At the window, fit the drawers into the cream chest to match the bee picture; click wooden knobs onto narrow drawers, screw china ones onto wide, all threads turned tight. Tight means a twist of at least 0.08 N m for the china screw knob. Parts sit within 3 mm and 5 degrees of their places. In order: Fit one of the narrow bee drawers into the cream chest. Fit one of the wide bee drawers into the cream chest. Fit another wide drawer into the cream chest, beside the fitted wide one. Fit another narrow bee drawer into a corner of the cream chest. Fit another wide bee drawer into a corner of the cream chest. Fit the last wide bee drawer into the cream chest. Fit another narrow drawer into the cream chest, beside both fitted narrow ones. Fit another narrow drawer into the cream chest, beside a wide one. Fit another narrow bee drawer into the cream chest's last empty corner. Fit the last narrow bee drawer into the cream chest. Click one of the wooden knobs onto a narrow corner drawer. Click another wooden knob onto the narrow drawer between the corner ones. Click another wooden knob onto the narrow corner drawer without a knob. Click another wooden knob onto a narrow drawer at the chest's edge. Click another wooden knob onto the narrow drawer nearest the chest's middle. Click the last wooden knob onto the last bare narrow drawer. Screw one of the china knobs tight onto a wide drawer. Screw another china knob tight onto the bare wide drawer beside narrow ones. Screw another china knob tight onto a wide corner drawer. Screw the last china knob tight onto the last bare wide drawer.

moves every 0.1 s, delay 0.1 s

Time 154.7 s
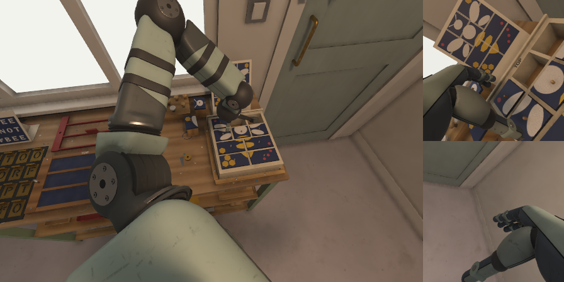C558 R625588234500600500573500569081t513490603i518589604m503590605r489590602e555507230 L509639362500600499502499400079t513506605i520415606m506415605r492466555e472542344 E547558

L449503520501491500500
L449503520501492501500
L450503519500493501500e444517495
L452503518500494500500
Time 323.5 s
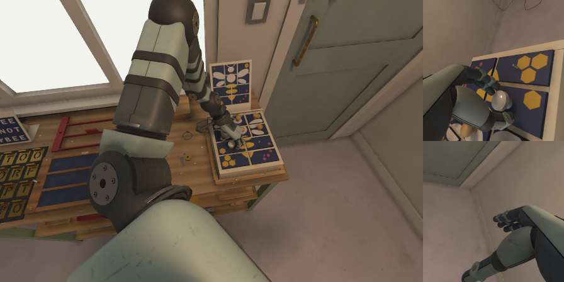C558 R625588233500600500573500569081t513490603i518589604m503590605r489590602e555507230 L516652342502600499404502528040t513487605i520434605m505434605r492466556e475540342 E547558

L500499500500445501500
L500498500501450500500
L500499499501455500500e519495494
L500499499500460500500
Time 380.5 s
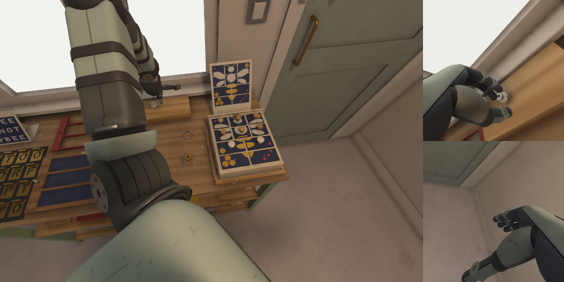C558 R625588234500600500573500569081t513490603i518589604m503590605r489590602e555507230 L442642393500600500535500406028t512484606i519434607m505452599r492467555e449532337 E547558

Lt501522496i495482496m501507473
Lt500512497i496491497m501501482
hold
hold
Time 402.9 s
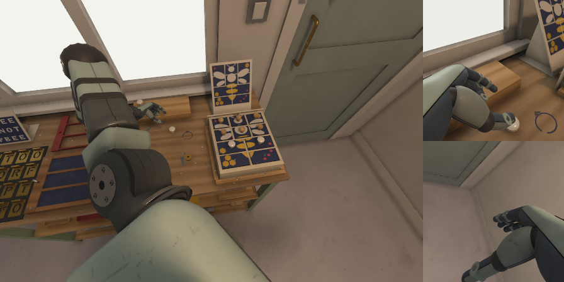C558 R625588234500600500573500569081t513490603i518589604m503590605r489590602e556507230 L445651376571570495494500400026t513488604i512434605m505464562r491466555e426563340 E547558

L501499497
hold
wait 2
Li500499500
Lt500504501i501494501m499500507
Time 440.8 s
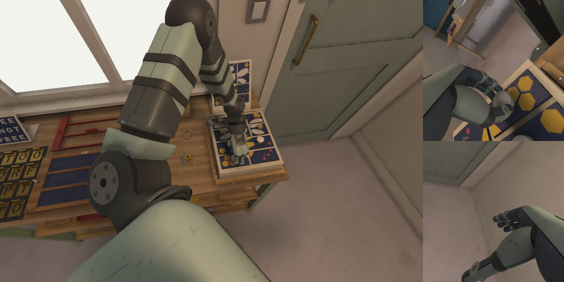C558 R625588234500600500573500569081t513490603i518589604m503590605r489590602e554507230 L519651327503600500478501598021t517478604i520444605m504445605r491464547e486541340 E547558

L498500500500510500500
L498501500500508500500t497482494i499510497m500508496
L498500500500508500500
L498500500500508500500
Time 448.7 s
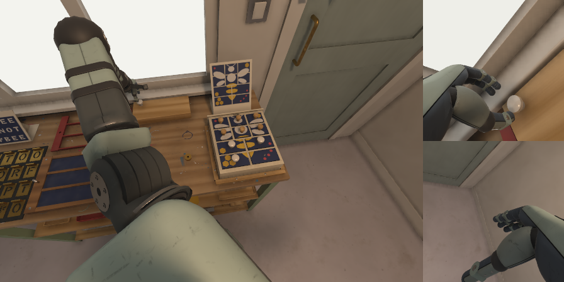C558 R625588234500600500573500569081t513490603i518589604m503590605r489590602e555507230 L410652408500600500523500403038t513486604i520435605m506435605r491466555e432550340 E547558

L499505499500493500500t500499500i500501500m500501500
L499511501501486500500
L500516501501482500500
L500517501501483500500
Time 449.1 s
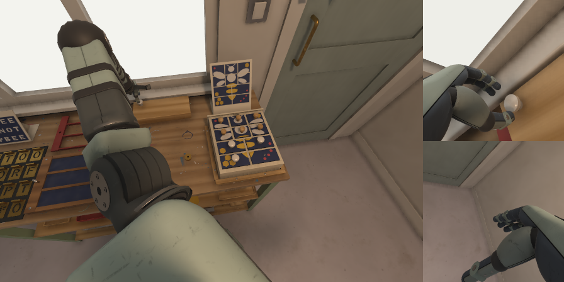C558 R625588234500600500573500569081t513490603i518589604m503590605r489590602e556507230 L410655408500600500535500406037t513486604i520436605m505436605r491466555e432552341 E547558

L500516500500489500500
L499512499
L499506498
hold
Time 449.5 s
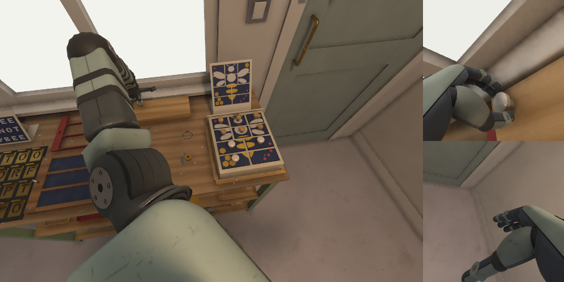C558 R625588233500600500573500569081t513490603i518589604m503590605r489590602e555507229 L410661409500600500547500412037t513485604i520436605m505436605r491466555e431558342 E547558

hold
hold
Lt499499500i500502500m500502500
Lt499496500i500505500m500505500
Lt500492500i500505500m500505500
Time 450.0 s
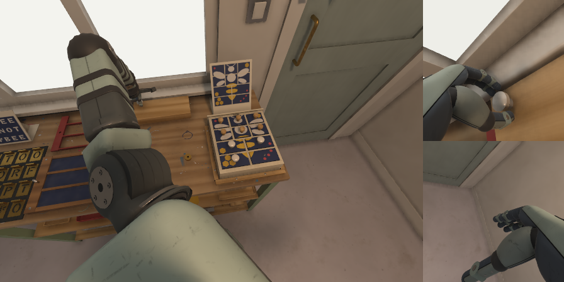C558 R625588233500600500573500569081t513490603i518589604m503590605r489590602e555507230 L410661409500600500547500412035t513485604i520437605m505437605r491466555e431559342 E547558

Lt500496500i500505500m500505500
Lt500497500i500505500m500505500
Lt500497500i500504500m500505500
Lt500495499i499503499m500503499
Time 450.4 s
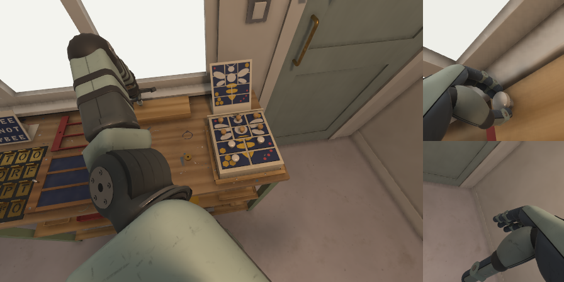C558 R625588233500600500573500569081t513490603i518589604m503590605r489590602e555507230 L410661409500600500547500412025t513480604i520443605m505443606r491466555e431559342 E547558

Lt502480494i498509497m499508496r500500499
Lt503468487i498515495m499514493r500500497
Li498515495
Lt503470487i498516494m500515493
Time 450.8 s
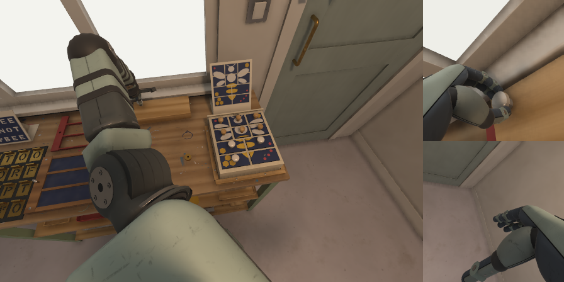C558 R625588233500600500573500569081t513490603i518589604m503590605r489590602e555507230 L410661409500600500547500412020t513477604i520445605m505444605r491466553e431559342 E547558

Lt503472488i498515495m500515494r500500498
Lt503474490i498514495m500513495r500500498
Lt502477492i498512496m500512496r500500498
Lt502480493i498511497m500511496r500499498
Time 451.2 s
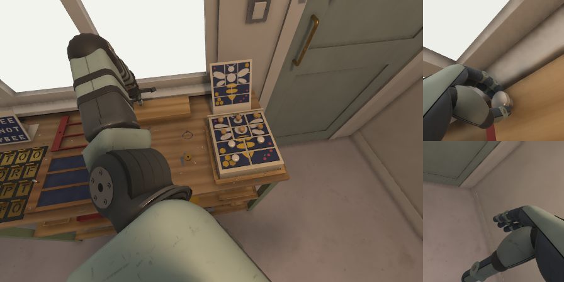C558 R625588233500600500573500569081t513490603i518589604m503590605r489590602e555507229 L410661409500600500547500412020t513477604i520445605m505444605r491466551e431559342 E547558

Lt502482494i498510497m500510496r500499498
Lt501484495i498509498m499509497r500499498
Lt501485496r500499498
Li499509498m500508497
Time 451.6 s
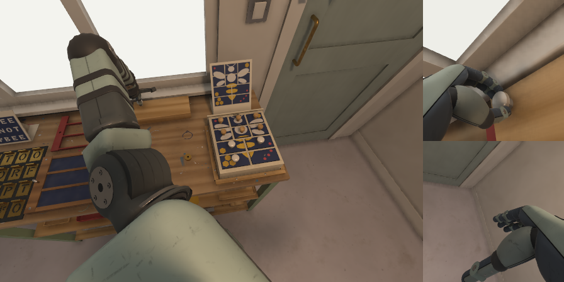C558 R625588233500600500573500569081t513490603i518589604m503590605r489590602e555507229 L410661409500600500547500412021t513478604i520444605m505444605r491465548e431559342 E547558

Lt501485496r500499499
Lt501486496i499507498m500507498
hold
Lt501485496
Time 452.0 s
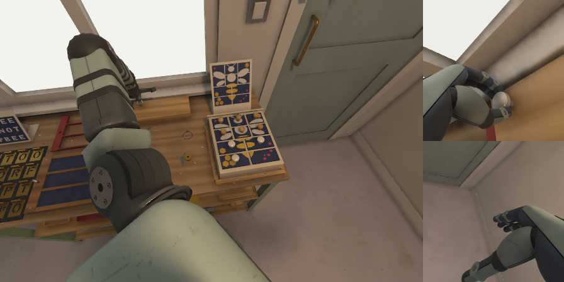C558 R625588233500600500573500569081t513490603i518589604m503590605r489590602e555507229 L410661409500600500547500412021t513479604i520445605m505444605r491464547e431559342 E547558

Lt501484496
hold
L500497498
L501487499
L501474499
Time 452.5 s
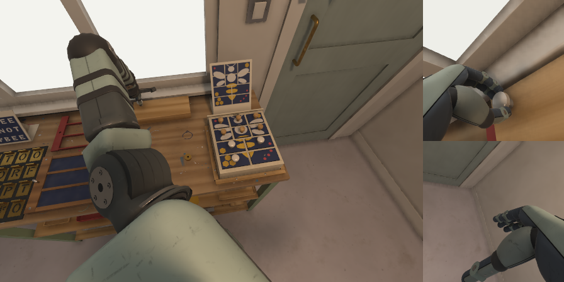C558 R625588233500600500573500569081t513490603i518589604m503590605r489590602e555507230 L410661409500600500547500412021t513478604i520445605m505444605r491464547e431559342 E547558

L501461498
L504456496501499500500
L515463490500498500500e511466492
L528476483500497500500t501486496
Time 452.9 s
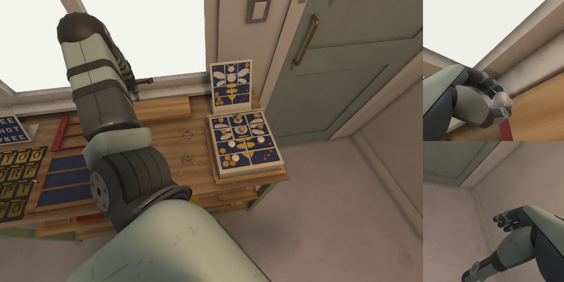C558 R625588233500600500573500569081t513490603i518589604m503590605r489590602e556507229 L411648408500600501547501412021t513478604i520445605m505444606r491464547e435547340 E547558

L537488479500497500500
L541496477500497500500
L541499476500497500500
L541500476500497500500
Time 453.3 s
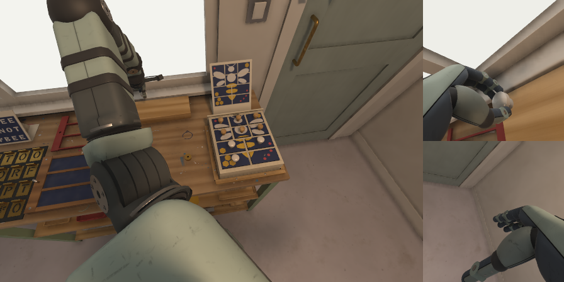C558 R625588234500600500573500569081t513490603i518589604m503590605r489590602e555507230 L424642401500600501551501414021t513478604i520445605m505444606r491464547e441536338 E547558

L542499476500497500500
L542499476500496500500
L542500476500496500500
L542500477500496499500
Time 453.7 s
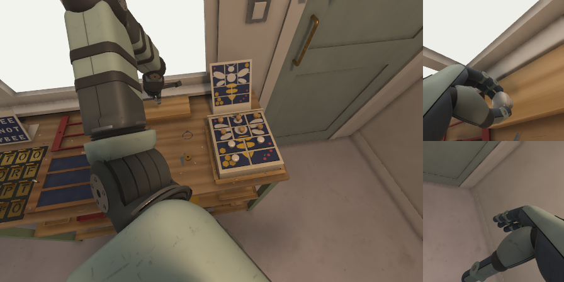C558 R625588234500600500573500569081t513490603i518589604m503590605r489590602e555507230 L441642391500600501555501416021t513478604i520445605m505444606r491464547e450532338 E547558

L542500477499496499500
L541499477499496500500
L541499476500496500500
L542499476500496500500
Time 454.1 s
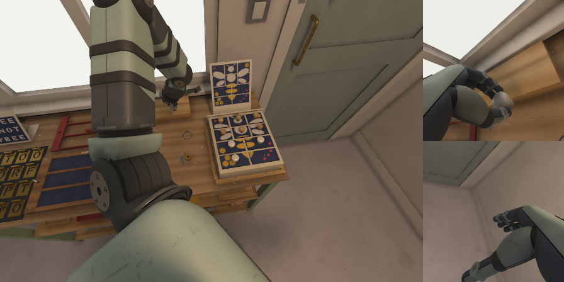C558 R625588234500600500573500569081t513490603i518589604m503590605r489590602e555507230 L458642382500600500559500420021t513478604i520445605m505444606r491464547e462531338 E547558

L542500476500495500500
L542500476500495500500
L542500476500495499500
L541499477500496499500e533504492
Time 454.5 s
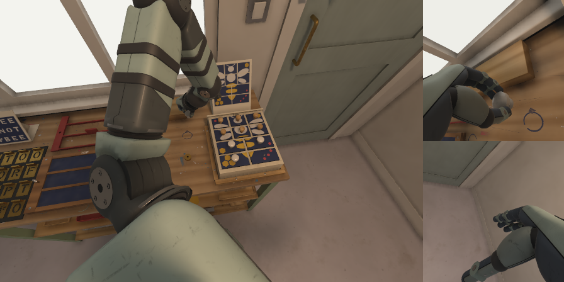C558 R625588234500600500573500569081t513490603i518589604m503590605r489590602e555507230 L475642372500600500565501424021t513478604i520445605m505444606r491464547e478531336 E547558

L541499477500496500500e533505490
L541500477500496500500
L541500476500495500500
L541499477500495500500
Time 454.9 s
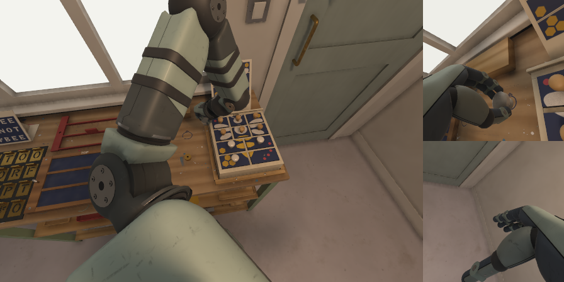C558 R625588234500600500573500569081t513490603i518589604m503590605r489590602e555507230 L493642363500600500569500428021t513478604i520445605m505444606r491464547e492533332 E547558

L542500477500496500500
L541500477500496499500
L541500477500496499500
L541500477500497500500
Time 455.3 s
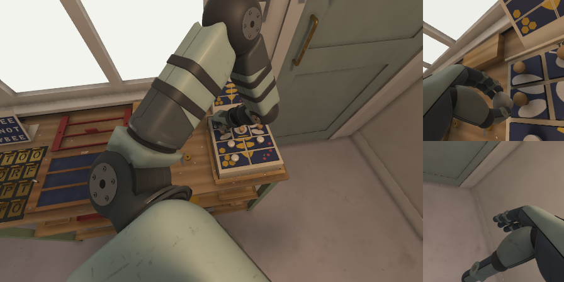C558 R625588234500600500573500569081t513490603i518589604m503590605r489590602e554507230 L510642353500600501574501433021t513478604i520445605m505444606r491464547e504535325 E547558

L541500476500497500500
L541499477500497500500t500486496
L541499477500497499500
L540500477500497499500
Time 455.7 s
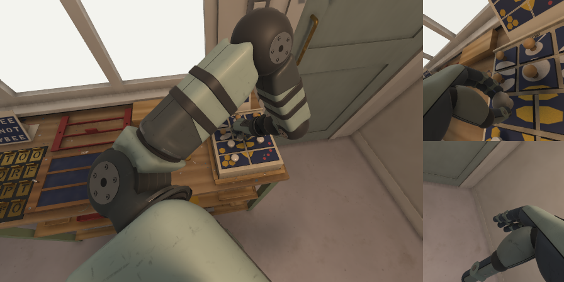C558 R625588234500600500573500569081t513490603i518589604m503590605r489590602e554507230 L527642344500600501577501436021t513478604i520445605m505444606r491464547e515539316 E547558

L540501477499497499500
L538502478500498500500
L530508483500499500500
L519513489
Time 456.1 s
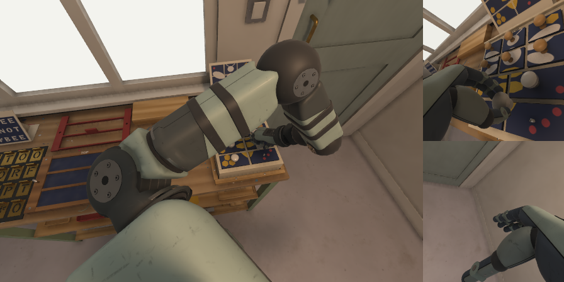C558 R625588234500600500573500569081t513490603i518589604m503590605r489590602e554507230 L544642334500600500580500439021t512478604i520445605m505444606r491464547e524545306 E547558

L508511495
hold
hold
hold
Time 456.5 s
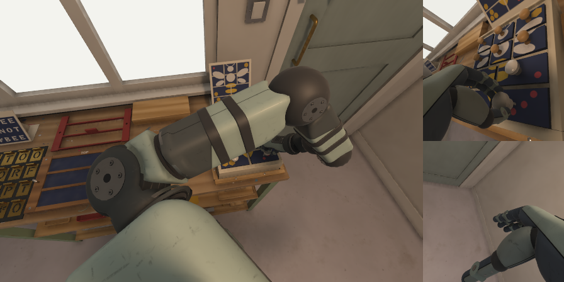C558 R625588234500600500573500569081t513490603i518589604m503590605r489590602e554507230 L549646331500600500580500440021t512478604i520445605m505444606r491464547e528550302 E547558

hold
hold
L498499501
L497500502
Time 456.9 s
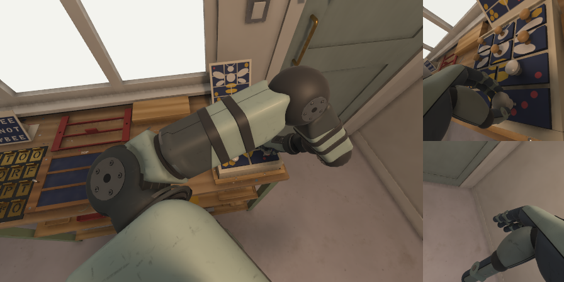C558 R625588234500600500573500569081t513490603i518589604m503590605r489590602e554507230 L549646331500600500580500440021t512478604i520445605m505444606r491464547e528550303 E547558

hold
hold
L498499500
hold
L498500500
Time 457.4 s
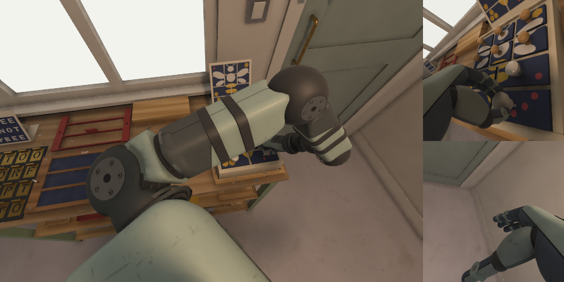C558 R625588234500600500573500569081t513490603i518589604m503590605r489590602e554507230 L549646332500600500580500440021t512478604i520445605m505444606r491464547e528550303 E547558

L497502500
L496504500
L496505500
L497504500
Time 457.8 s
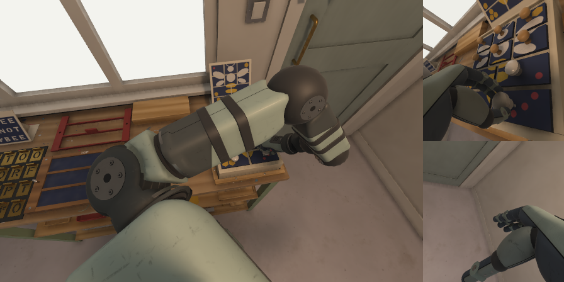C558 R625588234500600500573500569081t513490603i518589604m503590605r489590602e554507230 L548647332500600500580500440021t512478604i520445605m505444606r491464547e528551303 E547558

L498503500
L498503500
L498504500
L499504500
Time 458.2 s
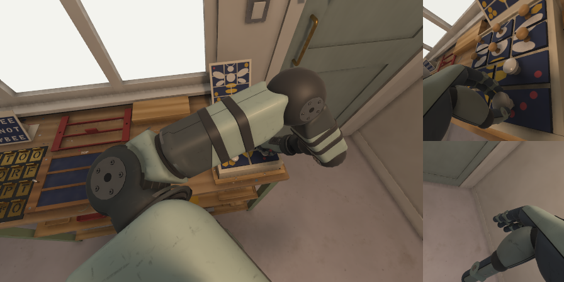C558 R625588234500600500573500569081t513490603i518589604m503590605r489590602e554507230 L548649332500600500580500440021t512478604i520445605m505444606r491464547e528552304 E547558

L499504500
L498504499
L498503499t502485496i499508498m500508497
L498502500
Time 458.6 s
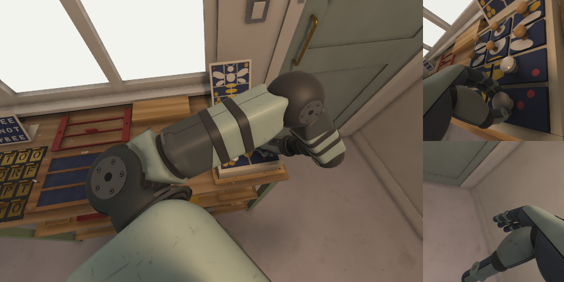C558 R625588234500600500573500569081t513490603i518589604m503590605r489590602e554507230 L548651332500600500580500440021t512478604i520445605m505444605r491464547e528554304 E547558

L498501500
L498499500
hold
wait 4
L498500500500506500500t501490497i499505498m500505498
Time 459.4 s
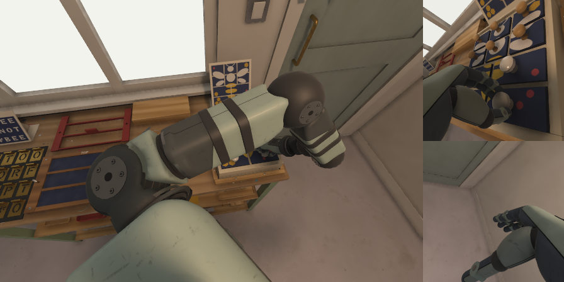C558 R625588234500600500573500569081t513490603i518589604m503590605r489590602e554507230 L548651332500600500580500440021t512479604i520445605m505444605r491464547e528554304 E547558

L498500500500524500500t500498500i500501500m500501500
L498500500500542500500t499500500i500499500m500499500
L498500500500551500500t500499500i500500501m500499500
L498501500499553500500i500501500m500501500
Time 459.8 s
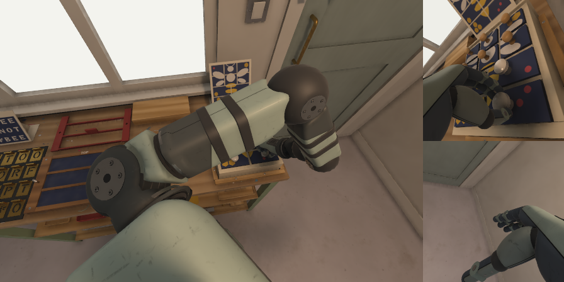C558 R625588234500600500573500569081t513490603i518589604m503590605r489590602e554507230 L548651332500600501557501418024t512480605i520445605m505444605r491464547e527549303 E547558

L498500500499552500500i500501500m500501500
L498500500499552500500
L498500500500553500500
L498501500500552500500t499497500
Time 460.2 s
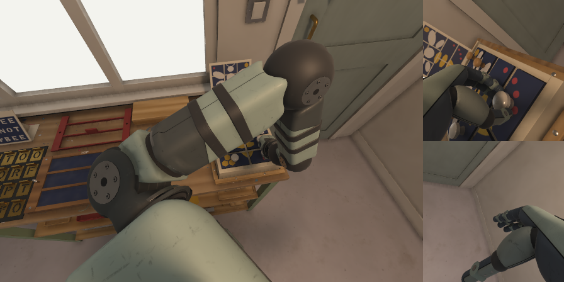C558 R625588234500600500573500569081t513490603i518589604m503590605r489590602e554507230 L548651332500600500485500401024t513481605i521444606m505444605r491464547e523540304 E547558

L498501500499551500500i499502499
L497501500499550500500i499503499
L497500501500550500500t499497499
L498501501500550500500t498497499
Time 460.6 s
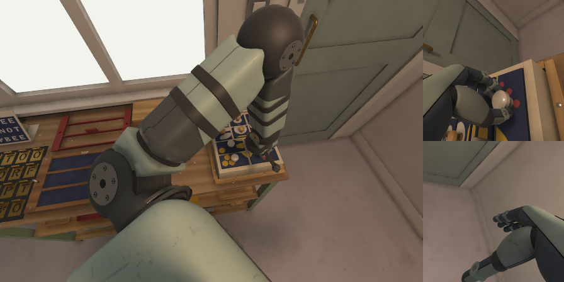C558 R625588234500600500573500569081t513490603i518589604m503590605r489590602e554507230 L548652332500600500418500443024t513479605i520443606m505443606r491464547e510535320 E547558

L498501501499552500500i500505499m500502499
L498501500499553500500
L498501500500554500500t499497499m500503499
L498501500500554500500i499506498
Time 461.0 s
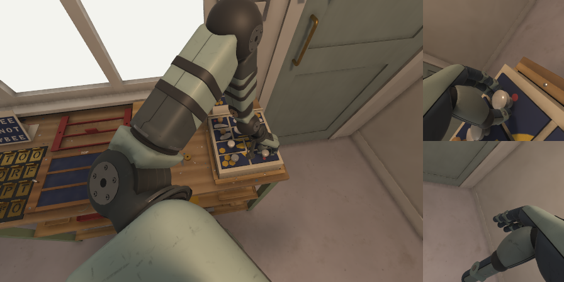C558 R625588233500600500573500569081t513490603i518589604m503590605r489590602e555507230 L548652331500600501400500503024t512479604i521443606m505443605r491464547e504539328 E547558

L498502500499554501500
L498502501499554501500t501496499i499504499m501501499r500502508
L498501501500554501500t502492499m501502499r500502507
L498501500500553501500t503487497i499505499m500504498r500501504
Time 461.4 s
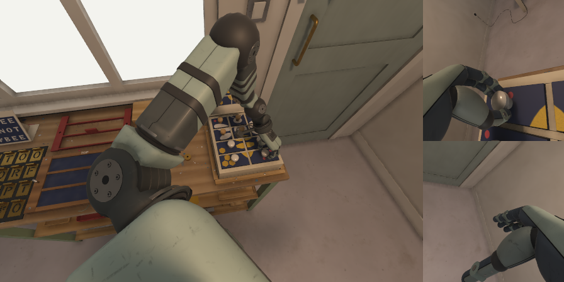C558 R625588234500600500573500569081t513490603i518589604m503590605r489590602e554507230 L548652331501600500430500571023t511480604i521445605m505444605r491465549e506546331 E547558

L498501500500553501500t502482496i498509498m500508498r500499498
L498502499500554501500t502484496m500507498r500500498
L498501499500554501500t501486496i498508498r500500498
L498501499500553501500t501488497i499507498m500505498r500500498
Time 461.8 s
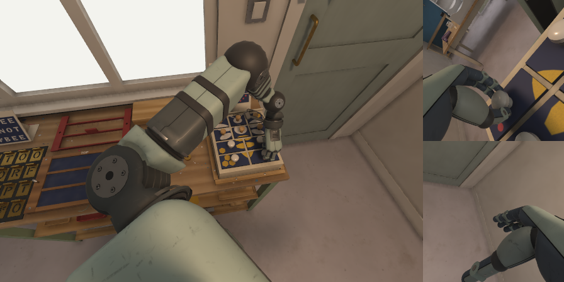C558 R625588233500600500573500569081t513490603i518589604m503590605r489590602e554507230 L548652332501600500498500600022t512478604i520444605m505444605r491465551e512558329 E547558

L498501499500554501500t501490498i499505499m500503499
L498501499501554501500t501492498i499504499r500499498
L498501499501553500500i499504499m500502499r500499498
L499500499501547500500t501493498
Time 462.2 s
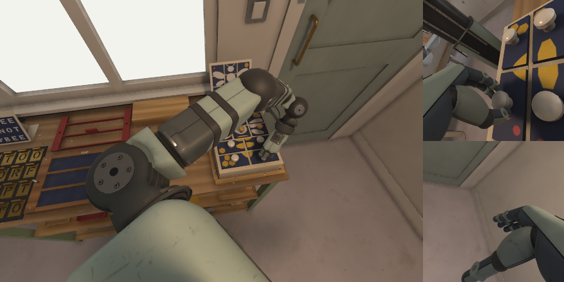C558 R625588233500600500573500569081t513490603i518589604m503590605r489590602e554507230 L548652332501600500567500574022t512479604i520444605m505444605r491465549e519568322 E547558

L499500499500529501500t500492498r500499499
Lt500489498i499505499m500504500
Lt500486497i499507498m500505499
Lr500500499
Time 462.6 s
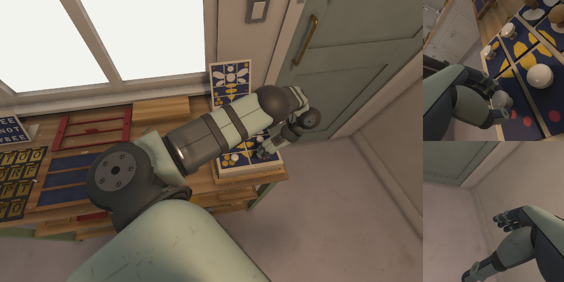C558 R625588234500600500573500569081t513490603i518589604m503590605r489590602e554507230 L548652332500600499592500539023t513479604i520444605m505444605r491464548e524571316 E547558

Lt500491498i499505499m500503499
Lt500498500i500501500m500501500r500500501
Lt501501500i500499500m500499500r500500501
Li500499500e501497498
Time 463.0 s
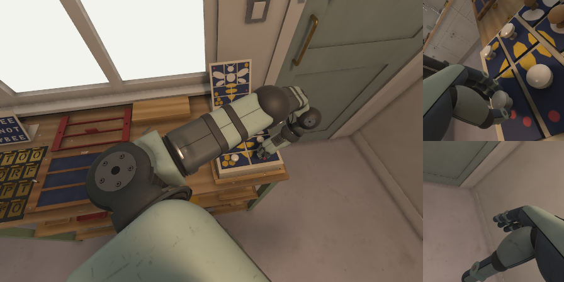C558 R625588233500600500573500569081t513490603i518589604m503590605r489590602e554507230 L548652332500600499592500539023t512479604i520444605m505444605r491464547e525571315 E547558

L498500500501493500500t500501500i500499500m500499500
L498500500501474500500t500501500i500498500m500498500
L497499501500456500500t500504500i500496500m500496500
L497498501500448499500t500507500i499492500m500492500r500501503
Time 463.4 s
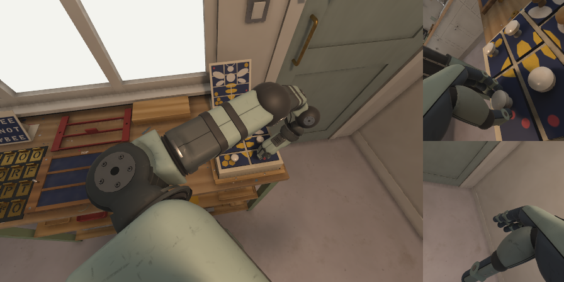C558 R625588234500600500573500569081t513490603i518589604m503590605r489590602e554507230 L548652332500600500585500553026t512481604i521442606m505442605r491464548e523569318 E547558

L497499500500446499500t500506500r500502505
L498499499500446500500t500503500r500502505
L499498499500446500500i500499500r500501504
L499498500500446500500r500500503
